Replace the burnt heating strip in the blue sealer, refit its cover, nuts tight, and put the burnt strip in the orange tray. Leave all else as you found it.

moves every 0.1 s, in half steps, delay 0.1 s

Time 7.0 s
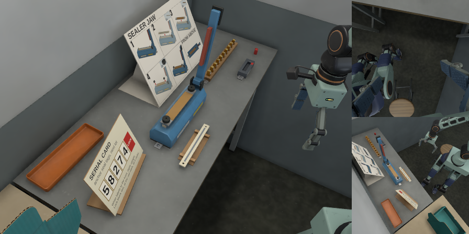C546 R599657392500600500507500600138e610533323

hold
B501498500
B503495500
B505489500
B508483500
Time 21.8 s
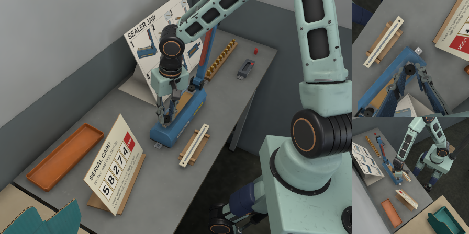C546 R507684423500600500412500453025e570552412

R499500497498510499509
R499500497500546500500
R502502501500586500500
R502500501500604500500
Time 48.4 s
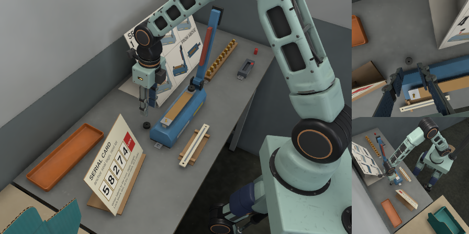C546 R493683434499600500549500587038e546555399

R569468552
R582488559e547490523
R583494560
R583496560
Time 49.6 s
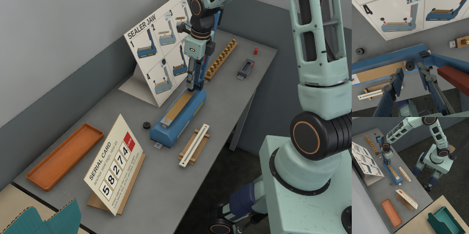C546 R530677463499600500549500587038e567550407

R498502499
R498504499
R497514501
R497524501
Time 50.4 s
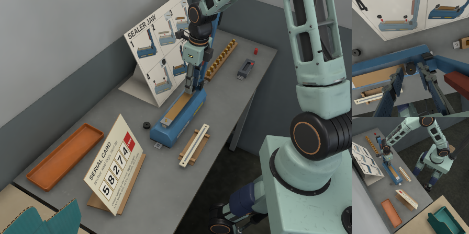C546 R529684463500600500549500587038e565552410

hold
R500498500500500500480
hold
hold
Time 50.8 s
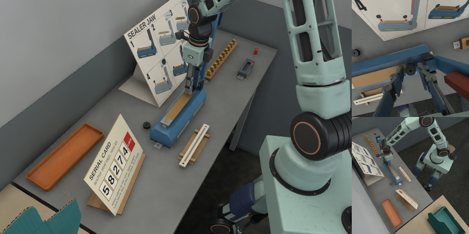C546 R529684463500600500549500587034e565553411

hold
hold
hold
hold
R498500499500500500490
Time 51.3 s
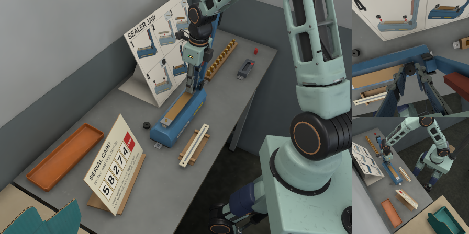C546 R530684463500600500549500587025e565553410

hold
hold
hold
hold
R498500499500466500500
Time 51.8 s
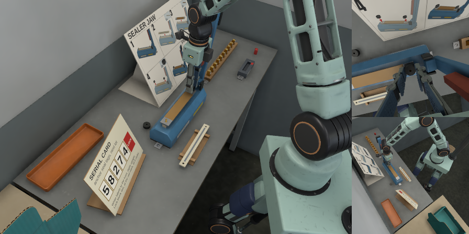C546 R530684463500600500549500587025e565553410

R498500499498432499500
R498500499498420499500
R498500499500420500500
R498500499499420502500
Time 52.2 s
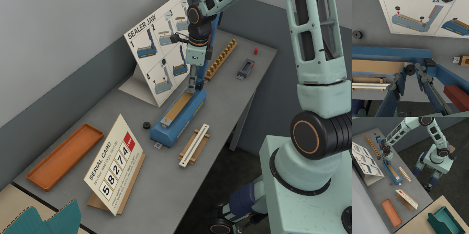C546 R529684463500600500511500599025e568553412

R498500499499424502500
R498500499500452500500
hold
hold
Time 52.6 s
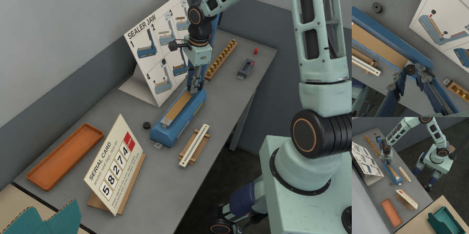C546 R530684463500600501462499592025e572554414

R498500499498500499510
R498500499498508499509
R498500499499546502500
R502500501502586501500
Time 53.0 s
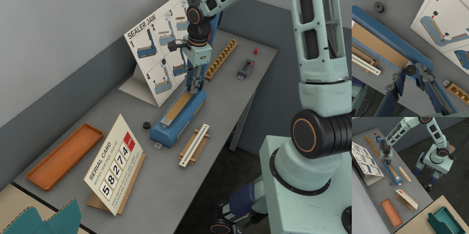C546 R529684463501600500463500593034e571554415

R503500499500602500500e478496487
R501500498500606500500
R500500500502606501500
R498500499502604501500
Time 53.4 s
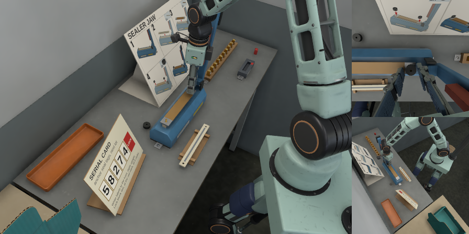C546 R530684463500600500533500594034e567553411

R500500500500606500500
R502500501500604500500
R499500502500606500500
R500498500500606500500
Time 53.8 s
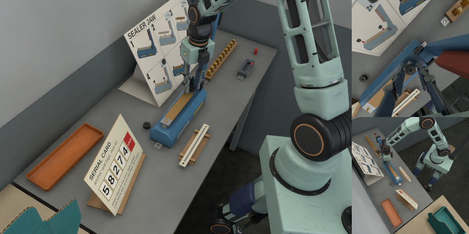C546 R529684463500600500591500542034e560553408

R500498500501606498500
R500500500501606498500
R500502500502604501500e478504487
R500500500502606501500
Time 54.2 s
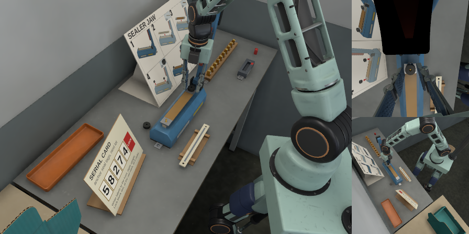C546 R529684463500600500593500464034e553553404

R503500499500606500500
R498500499500604500500
R499500502502604501500
R500500500503604499500
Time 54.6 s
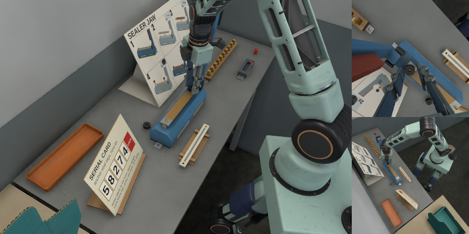C546 R529684463500600500538500408034e547555400

R501500498500606500500
R500500500500606500500
R500500500500606500500
R500500500500596500484
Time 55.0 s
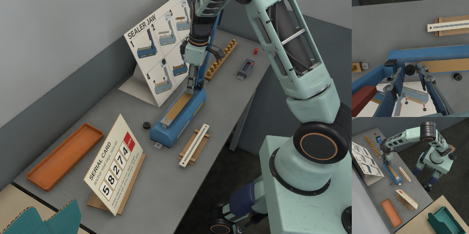C546 R529684463500600500460500409034e540557396

R500500500500560500500
R499500502501514498500e500498500
R498500499500458500500
R498500499500414500500
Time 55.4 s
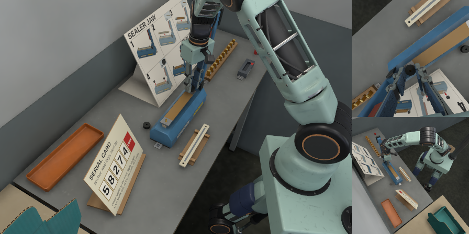C546 R530684463500600500424500435025e536559395

R498500499500396500500
R498500499500394500490
R498500499498394499500
R498500499497394501500
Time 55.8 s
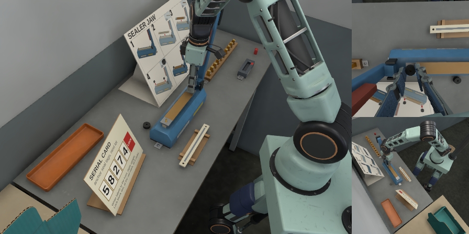C546 R530684463500600501485501401024e543556398

R498500499497394501500
R498500499497394501500
R498500499497396501500
R499500497498394499500
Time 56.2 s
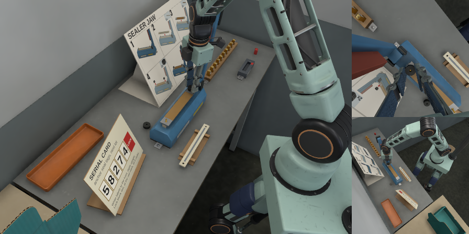C546 R530684463500600501561501421024e549554401

R499500497497396498500
R499500497497396498500
R499500497497392498500
R499500497498394499500
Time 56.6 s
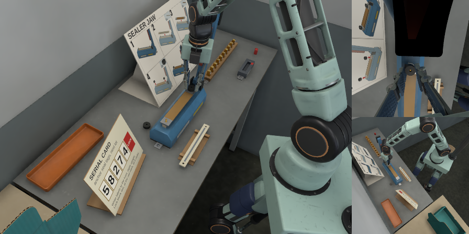C546 R529684463500600501599500489024e556553405

R499500497498396499500
R499502497498396499500
R499502497498394499500
R499502497498394499500
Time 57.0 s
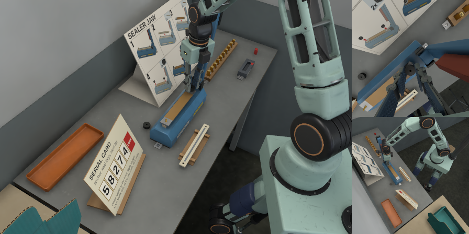C546 R529683463499600501577500564024e562552408

R499502497498396499500e533506519
R499502497498394499500
R499502497498394499500
R499502497498402499500
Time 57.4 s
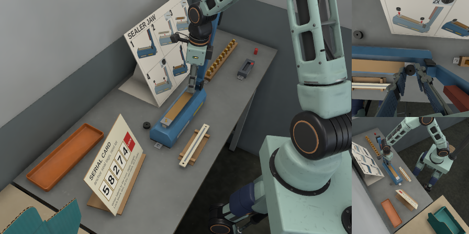C546 R529683463500600500507500600024e569553412

R501502498498442499500
R500502500498480499500
hold
hold
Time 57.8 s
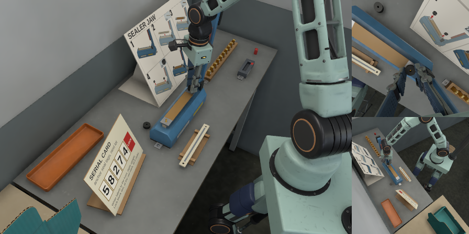C546 R529683463500600501461499592024e572554414

R498502499498500499510
R500502500498508499500
R501502498500546500500
R500500500500586500500
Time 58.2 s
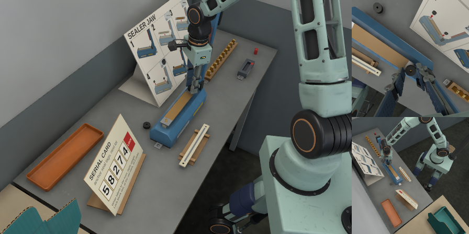C546 R529684463500600500468500595035e572554414

R500498500500602500500
R500498500500604500500
R500500500502606501500
R500500500502604501500
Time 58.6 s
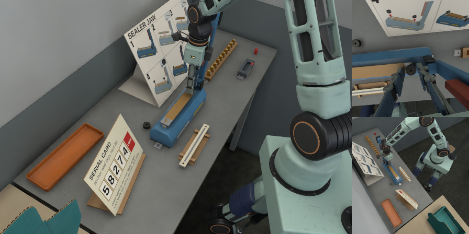C546 R529684463500600500542500591034e566553411

R500500500500604500500e477498489
R500498500500606500500
R499500502500604500500
R500500500502606501500
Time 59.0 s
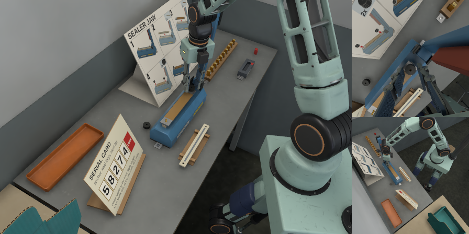C546 R529684463500600500595500532034e560552408

R500500500503606499500
R500500500500604500500
R500500500500604500500
R502500501500604500500
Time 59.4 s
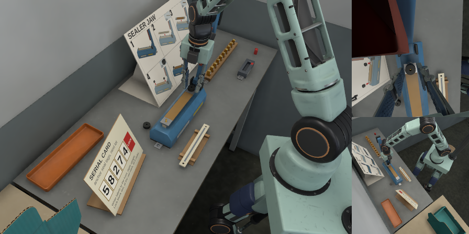C546 R529684463500600500589500454034e554553404

R500500500500606500500
R500500500502604501500
R500500500503604499500e475508483
R501500498500604500500
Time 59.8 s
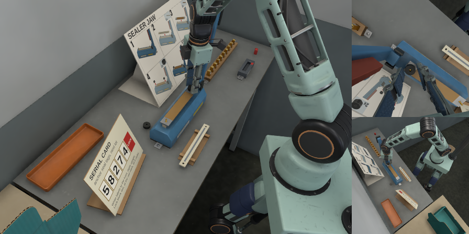C546 R529684463500600500528500404034e547555400

R500500500500604500500
R500500500500606500500
R498500499500606500500
R500500500500596500484
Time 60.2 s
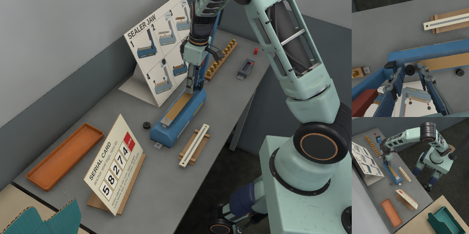C546 R529684463500600500451499413034e541557397

R500500500501562498500
R500500500501514498500
R498500499500456500500
R498500499500414500500
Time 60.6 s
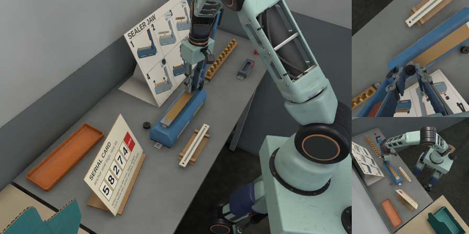C546 R530684463500600500427500432025e536559394

R498500499500396500500
R498500499498394499490
R498500499497394501500
R498500499497394501500
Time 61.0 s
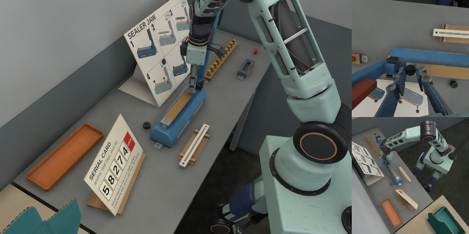C546 R530684463501600500495500400025e542556397

R498500499497394501500
R498500499497396501500
R498500499497394501500
R498500496496394500500
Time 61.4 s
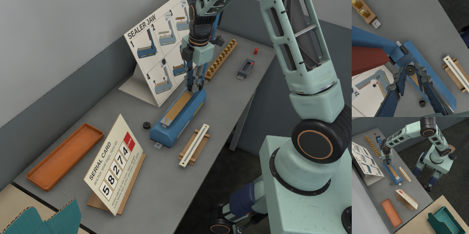C546 R530683463500600501569501427025e549554401

R498500496497394498500e535494523
R499500497497394498500
R499500497497394501500
R499500497497394501500
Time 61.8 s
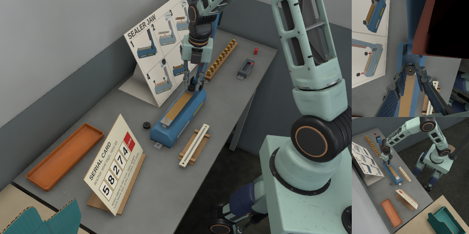C546 R529683463500600501600500500025e556552405

R499500497498396499500
R499500497498396499500
R499500497497396498500
R499500497498394499500
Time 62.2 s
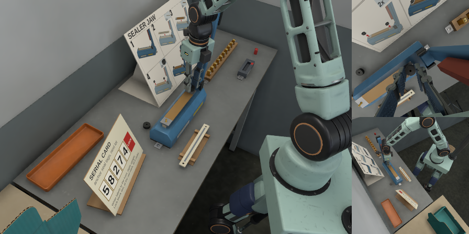C546 R529683463499600501570500571025e563552409

R499500497498396499500
R501500498498396499500
R501500498498394499500
R501500498498402499500
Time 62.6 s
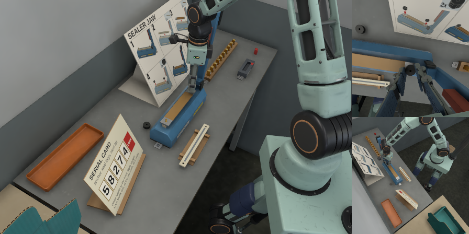C546 R529683463500600500497500600025e568553412

R501500498498440499500
hold
hold
hold
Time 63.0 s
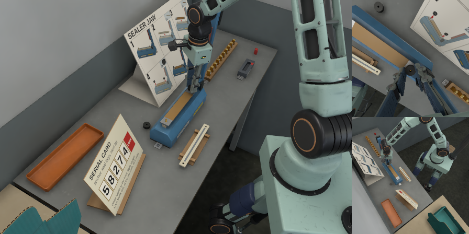C546 R529683463500600501461499592025e572553414

R500500500497500501510
R501500498499508502509
R500500500500546500500
R500500500500584500500
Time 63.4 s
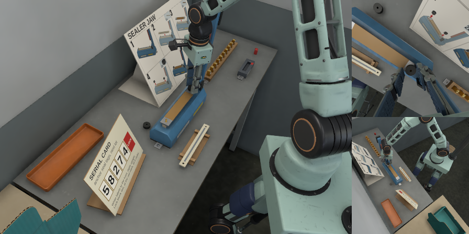C546 R529683463499600500467500595034e572553414

R497500501500602500500
R500500500500606500500
R500500500500608500500e476498486
R500500500500604500500
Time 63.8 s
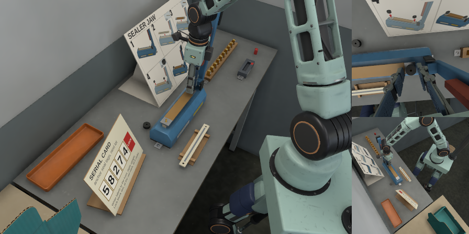C546 R529683463500600500543500590034e566552411

R499498502502604501500
R499498502502606501500
R500500500500606500500
R500500500500604500500
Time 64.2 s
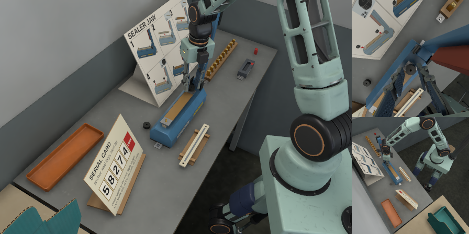C546 R529683463499600500595500532034e560552407

R500500500501606498500
R501500498501606498500
R500500500500606500500
R500500500502604501500
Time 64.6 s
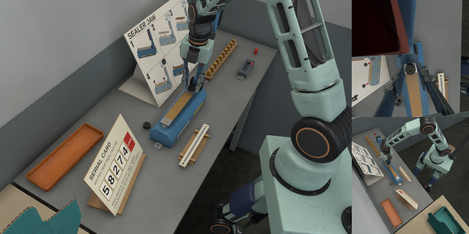C546 R529683463500600500589500454034e553553403

R500500500502604501500e476504486
R500500500500604500500
R502500501500604500500
R500500500500604500500
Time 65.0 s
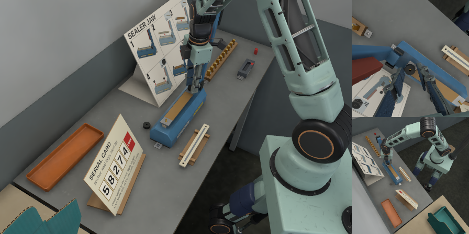C546 R529683463500600500528500404034e547554400

R501500498501604498500
R500500500503606499500
R498500499502604501500
R500500500500596500484
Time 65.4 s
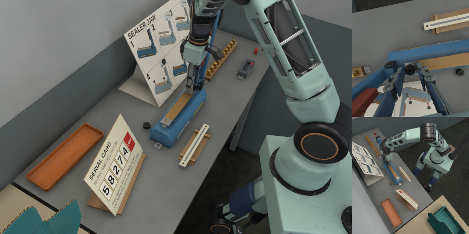C546 R529683463500600500451500413034e540557396

R500500500500560500500
R500500500500514500500
R498500499500456500500
R498500499500414500500
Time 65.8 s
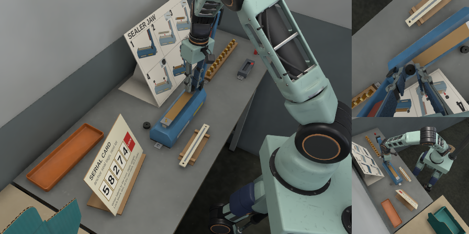C546 R529683463500600500427500432025e536559394

R498500499498396499500e537482519
R498500499498392499490
R498500499497392501500
R499500497497396501500
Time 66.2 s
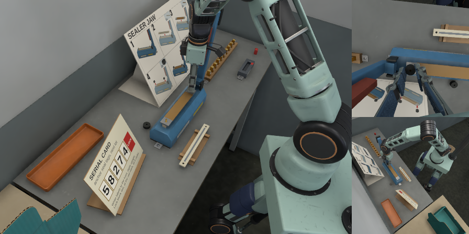C546 R529683463501600501496501400024e543556397

R499500497497398501500
R498500499497394501500
R498500499496396500500
R498500499497394498500
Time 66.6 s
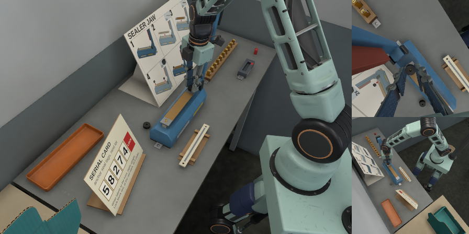C546 R529683463500600501568501427024e549553401

R499500497498394499500
R499500497498394499500
R499502497498394499500
R498502499497394498500
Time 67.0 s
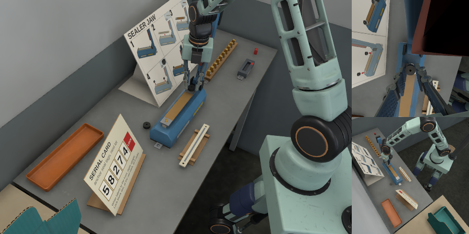C546 R529683463500600501600500499024e556552404

R498502499497394498500
R499502497498394499500
R499502497500396500500
R499502497498396499500
